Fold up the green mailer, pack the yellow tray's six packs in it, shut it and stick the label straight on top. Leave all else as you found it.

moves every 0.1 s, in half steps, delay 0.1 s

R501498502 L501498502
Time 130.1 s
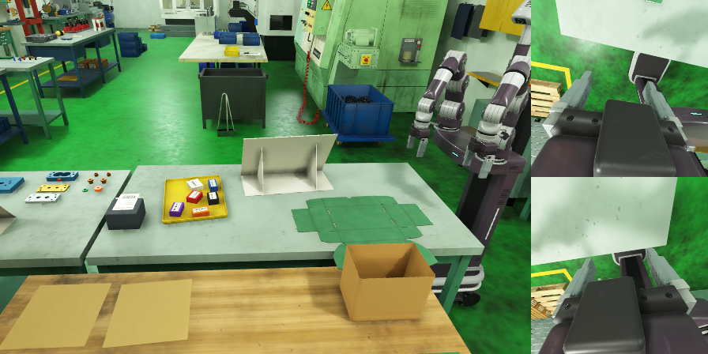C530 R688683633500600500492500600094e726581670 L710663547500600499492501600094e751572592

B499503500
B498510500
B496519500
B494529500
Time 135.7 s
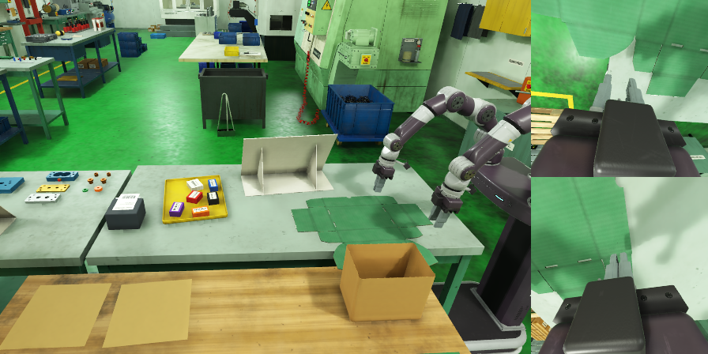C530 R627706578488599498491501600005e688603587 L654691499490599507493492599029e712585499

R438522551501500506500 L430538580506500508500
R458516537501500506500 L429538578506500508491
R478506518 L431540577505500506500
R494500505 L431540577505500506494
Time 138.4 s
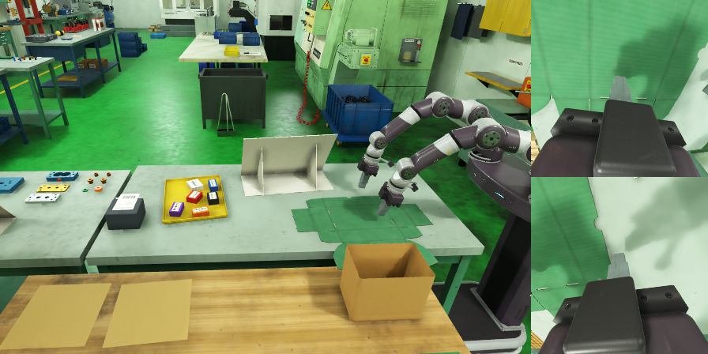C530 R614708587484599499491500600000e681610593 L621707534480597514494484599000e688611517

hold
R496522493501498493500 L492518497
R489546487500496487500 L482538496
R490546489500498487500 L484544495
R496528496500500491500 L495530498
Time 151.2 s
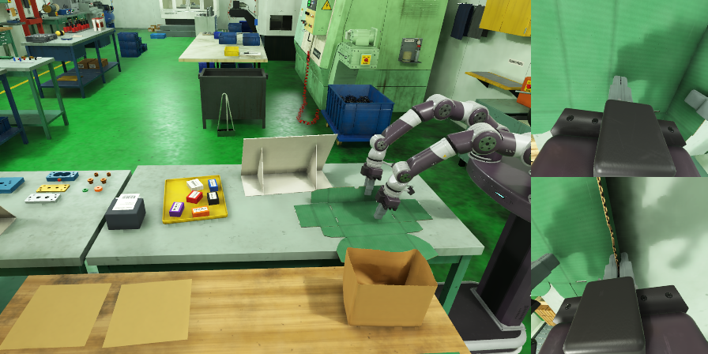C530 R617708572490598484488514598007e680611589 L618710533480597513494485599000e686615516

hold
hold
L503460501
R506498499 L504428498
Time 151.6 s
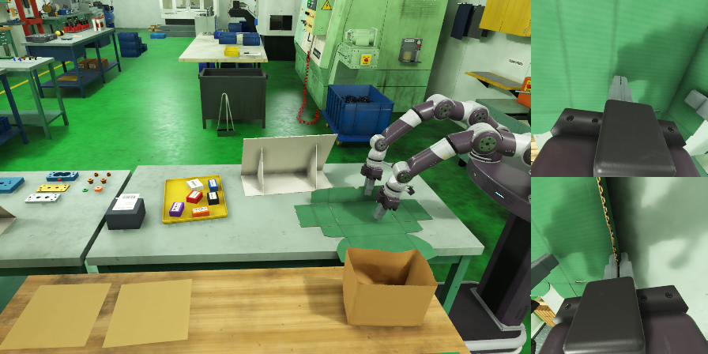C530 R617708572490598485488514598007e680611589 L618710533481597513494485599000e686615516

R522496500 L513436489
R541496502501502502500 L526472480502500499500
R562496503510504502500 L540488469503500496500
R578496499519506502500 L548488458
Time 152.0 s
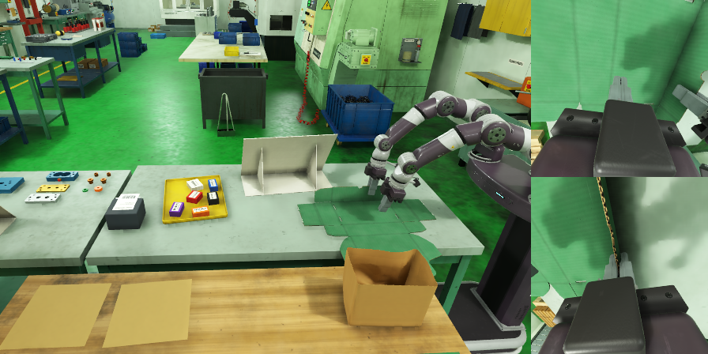C530 R622707573489598486490513599007e682608589 L621700530480597514494484599000e690606515

R586498497525506501500 L553488454501502497500
R588498496527506500500 L553488454501502497500
R586498497527506500500 L552488456502502495500
R586500497526508498500 L552488456
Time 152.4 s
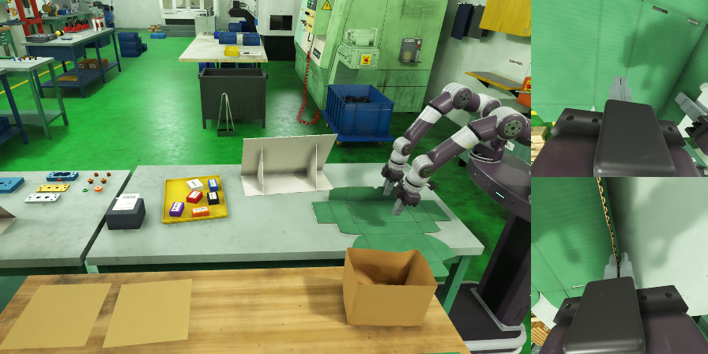C530 R640707573487599503495496600007e691598584 L632697521482597516494483598000e695598509

R587500495521512498500 L552488456500500496500
R589500491520518499500 L552488456500500496500
R589500487513524498500 L552488456502500495500
R589500480504530498500 L552488456
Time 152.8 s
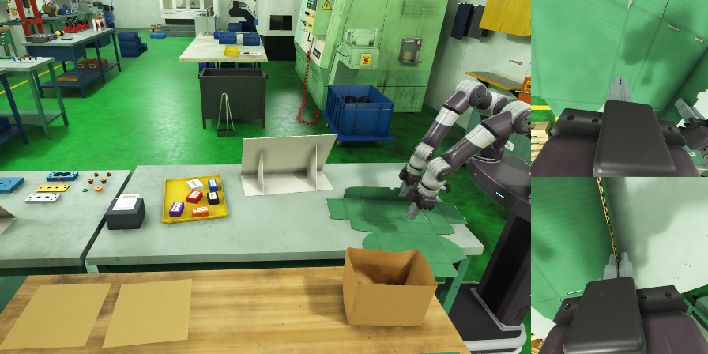C530 R658707572488597519506482598007e700593577 L642695512485597517494482598000e701592504

R584500476499536498500 L552488456501502497500
R579500470499542498500 L553488458502502495500
R570500461499546498500 L552488456
R562498454499550498500 L552490456
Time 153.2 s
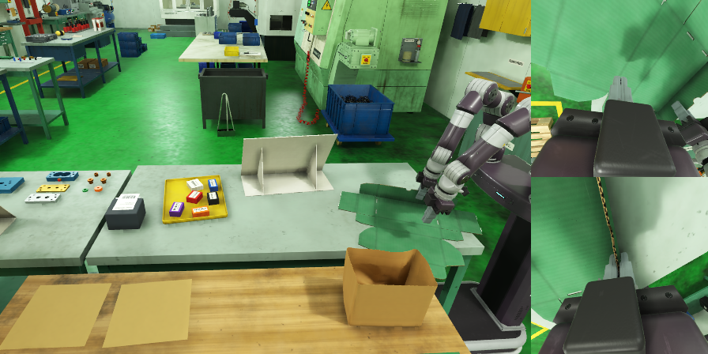C530 R675707566494597522533481592007e707591572 L653693503487597519494481598000e707587499

R549500446499554498500 L552488456501502497500
R537500444499558498500 L552488456502502495500
R524500441496558502500 L553488458
R516498438492558506500 L549490460500500496500
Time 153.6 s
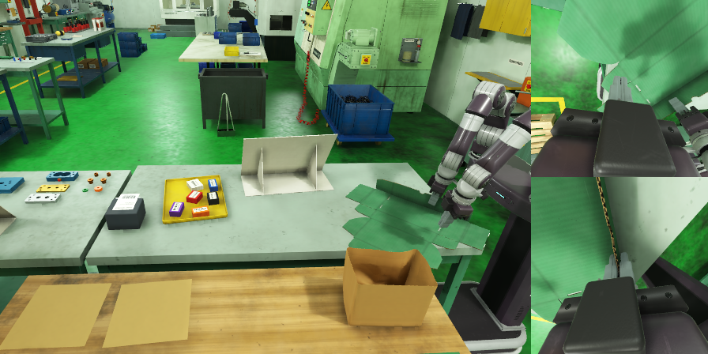C530 R684707555503597523567481572007e711591566 L664691494489597520495479598000e714583494

R512498438490560512500 L539490467
R505498439487560515500 L529492477501500497500
R500498442489560519500 L517496489
R495498445492556520500
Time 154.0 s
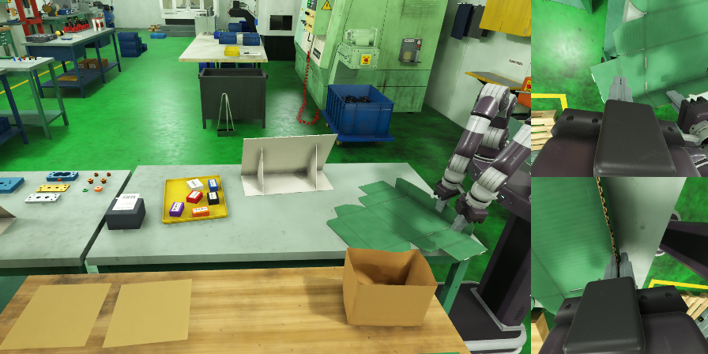C530 R686707543502599515593493537007e713592562 L671689488491597521494479598000e719581491

R494498456495546516500
R494498470496530511533
R497500486496516506500
R501502497
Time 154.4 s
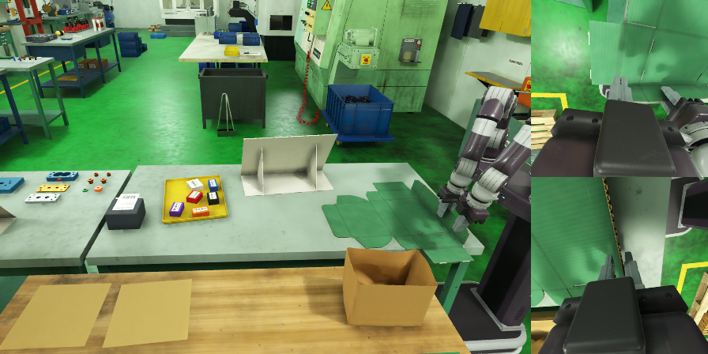C530 R685707534496599513600503508036e715594558 L672689488491597521494479598000e719581491

R501502502
R503496501500500500504
R513472503
R524446504
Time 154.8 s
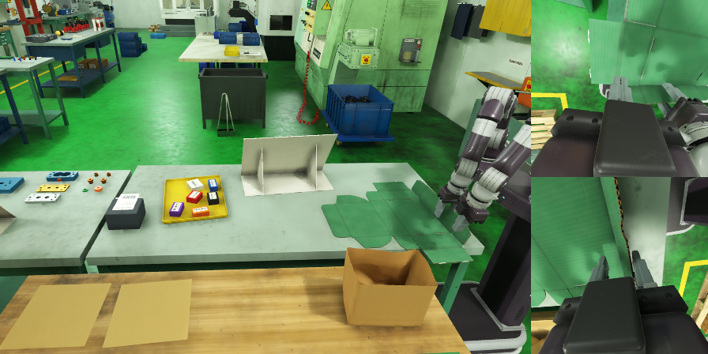C530 R685707534495599513600504507044e715594558 L671689488491597521494479598000e719581491

R521428503
R514426506 L506496508498504501500
R510452524 L514500533494518501500
R511482548499500498493 L524504562489538501508
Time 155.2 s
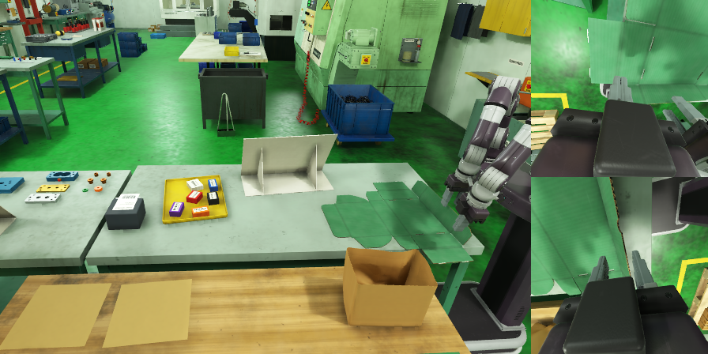C530 R688693534495599512600504507044e721586563 L672689489491598520497480598000e719581491

R514498573 L533504580482564504500
R519498591500494500480 L534502581477586507518
R521498599496470504500 L536502581474596506500
R520498598491446509486 L534504577474596506518
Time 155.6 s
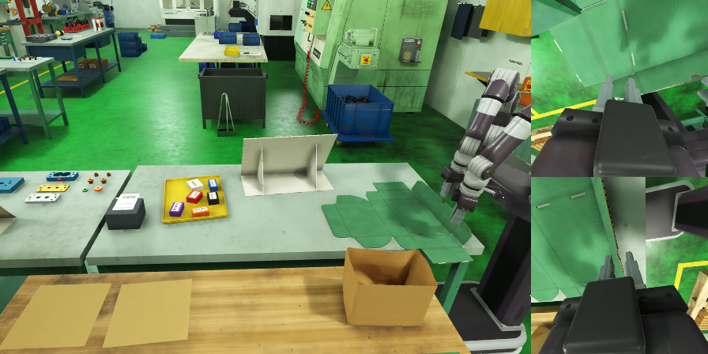C530 R691692550495599511599504511023e724581572 L678690505496600509545494589024e722578501

R519500587489436510500e530470561 L532504569478584504500e511498530
R518500576489436510500 L528502560482574504500
R515498566490438507492 L521502552482566504517
R512498555492448506500 L520502544486554503500
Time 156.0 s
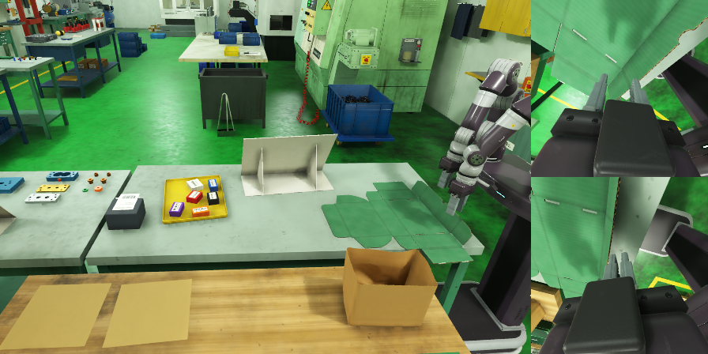C530 R694692568486599497585513552000e730575585 L683691519493600495587508548056e725577511

R508498547495458507500 L516502537490542503500
R506500544495462507500e534508537 L514502533492536502500
R508500543494462505500e531510531 L515502530492536502500e506498521
R510504542494460505500e513510525 L514500529492530502500e502496521
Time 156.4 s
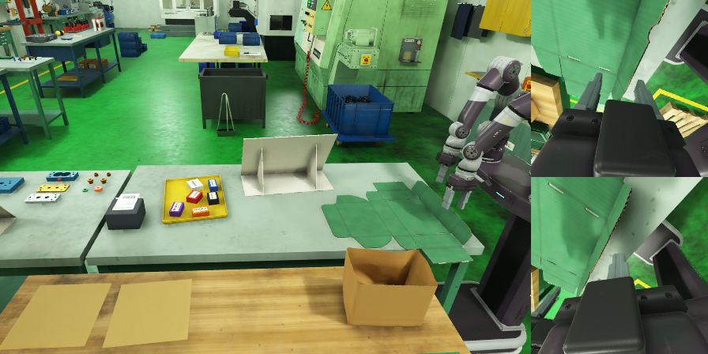C530 R695692577484598486564521574000e735574593 L686692527489599489598513518060e728578517

R504514540492456506500 L511500526496516502500
R503526541493452508500 L508502521
R502528539493450508500e466520526 L507502519
R500548531491438509500 L506500513
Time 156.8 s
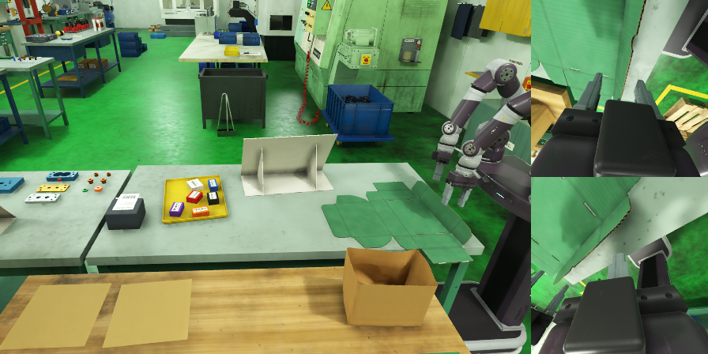C530 R696696586486596475536528589000e736577598 L688692532487598487599514507060e729578520

R493574521487424511500e407562546
R491576513489436510500e403564544 Le496498502
R493560508494464505500e435550530 Le495498503
R497534504e471528514
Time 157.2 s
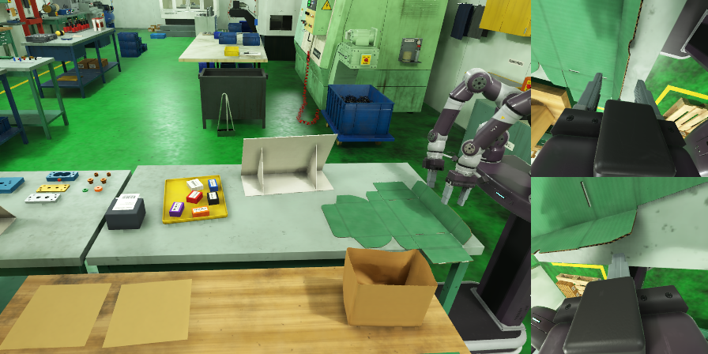C530 R695709590495592462493537592000e720588606 L688692533487598487599514507060e729578521

R503512501501498502500e491510504
R502500499e500500500
Re502498499
L502500499
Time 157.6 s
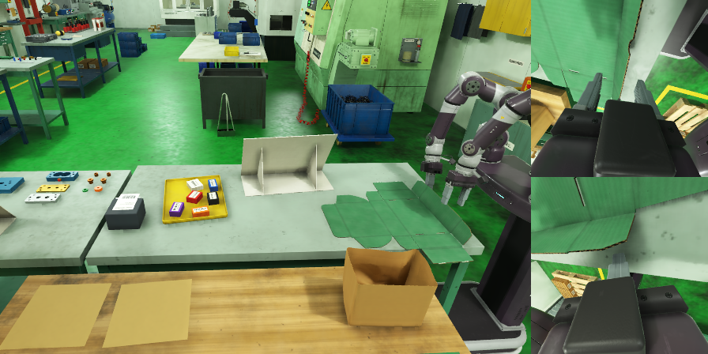C530 R695712591495592462490538592000e716592608 L689692533487598487599514507060e728578521

hold
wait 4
R501498497
hold
R502496499
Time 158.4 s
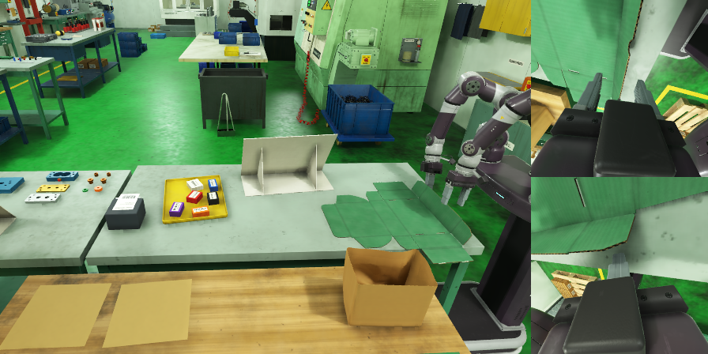C530 R694712591495592462490537592000e716592608 L689692533487598487599514507060e728578522

hold
R502498499
L501502502500500500504
L500516504499496503500
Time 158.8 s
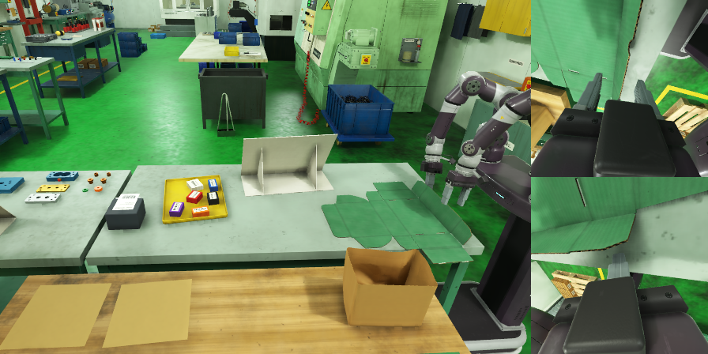C530 R695712591495592462490538592000e716592608 L689692533487598487599514507060e728578522

L498532505499492503497
L500548504
L500560500
L497574499501500502500
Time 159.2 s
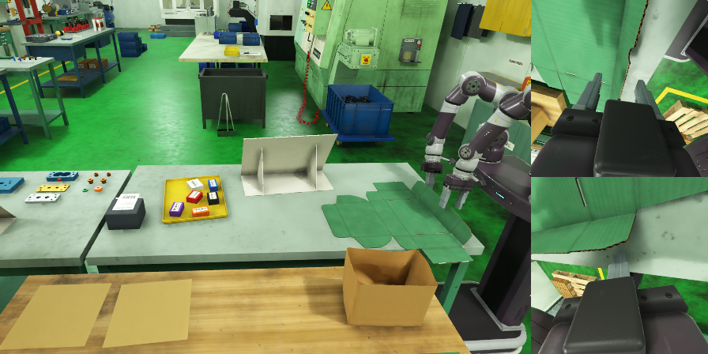C530 R695712591495592462490537592000e716592608 L688699534487598486598515511061e724582525

L490572498501500502465
L479540497
L473508496501500502468
Re498500501 L487496497502500499500e496502493
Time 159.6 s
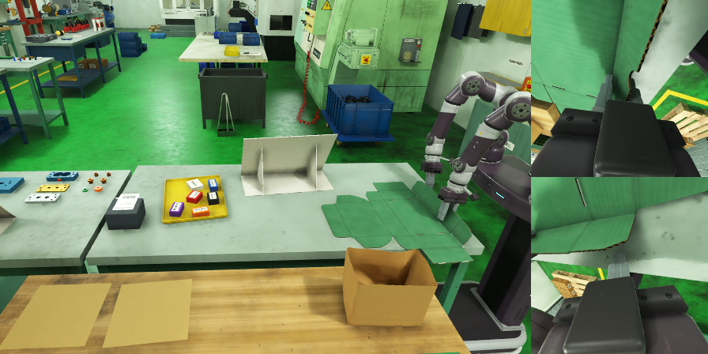C530 R695712591495592462490537592000e716592608 L686712534487598486598515511026e716592529

L502498499501500493500
L502498499500500487500
L499498498503500483500
L500500500503500487500
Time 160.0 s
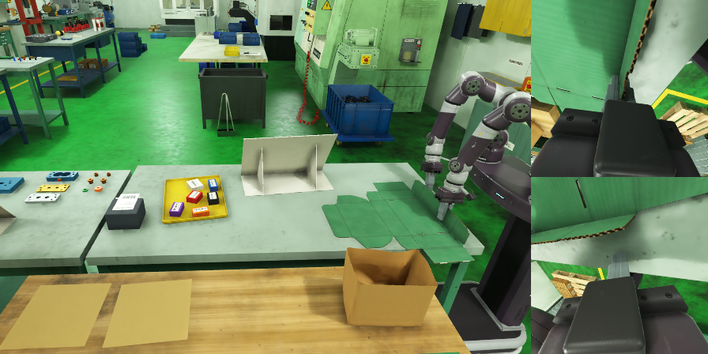C530 R695712591495592462490537592000e716592608 L684711534491599487599511511007e714591528

hold
hold
hold
hold
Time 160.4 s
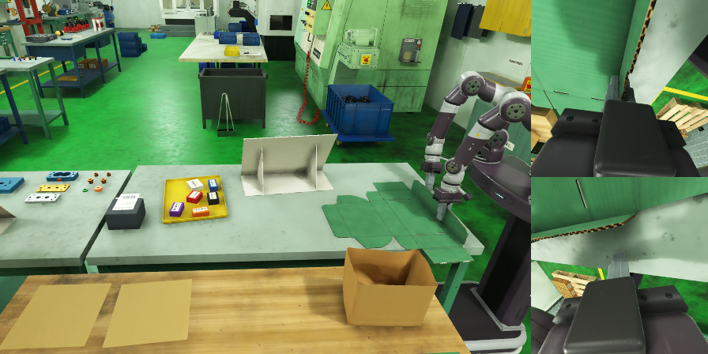C530 R694712591495592462490537592000e716592608 L684712534496599488599505511007e712592528

R463500503500494500500
R426500508501490502500
R415500509500494504500
R423500507499498507500
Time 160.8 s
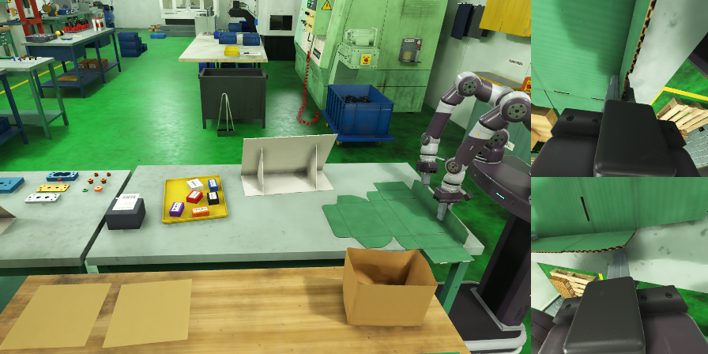C530 R687712591496592462487537592000e711593608 L684711534496599488599505511007e712591528

R430498495500500504500
R433496478502500499500
R439496459504500494500
R452498444504502491500
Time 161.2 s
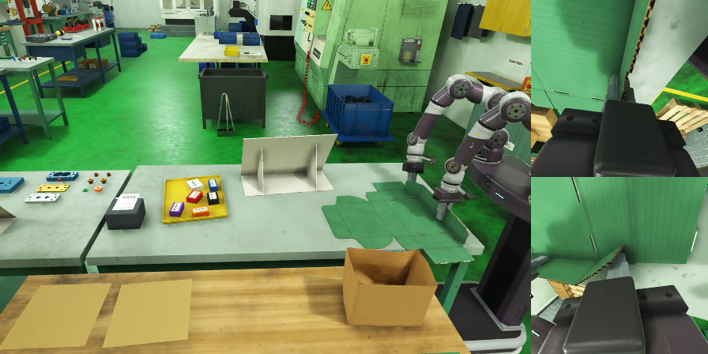C530 R672712590495592462485537592000e703596607 L684711534496599488599505512007e712591528

R471498432508502489500
R489496429510500488500
R508496431509500491500
R522498437509500491500
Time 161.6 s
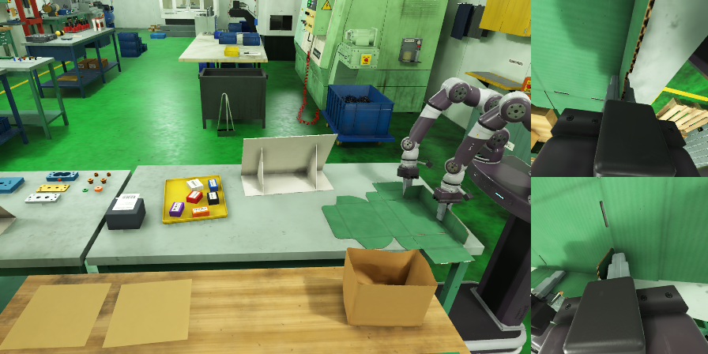C530 R665712577503595468488533594000e696596597 L684711534496599488599505512007e712591528

R535498449508500494500 L503498501500502500500
R541498462507500496500
R538498474504500498500
R534498483502500499500
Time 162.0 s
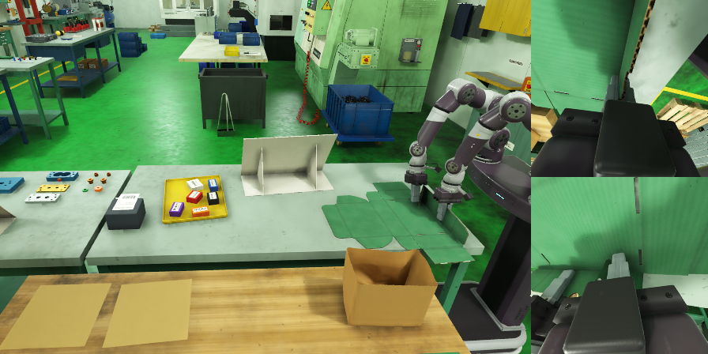C530 R671712566507596474490526596000e698595588 L684711534496599488599505511007e712591528

R524498490
R507498496 L502498499500500500529
R472498507501500502500 L506496499
R436496514504500503500 L512486501499500503539
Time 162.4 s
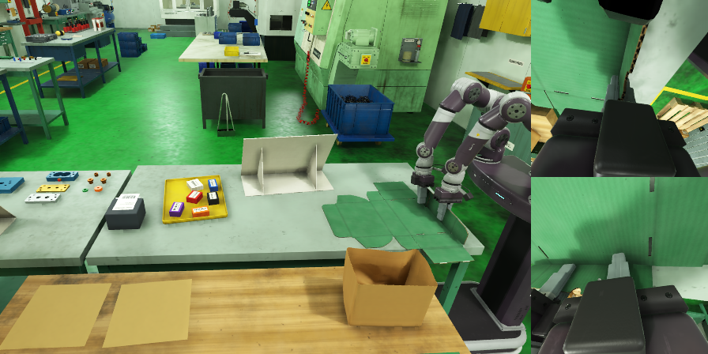C530 R675712564508597475490525596000e700593586 L684711534496599488599505510007e712591528

R412494512507500505500 L517452503
R408494512510500506500 L519416502
R411494520511500508500 L513406500
R414492529512500510500 L502418499502494499500
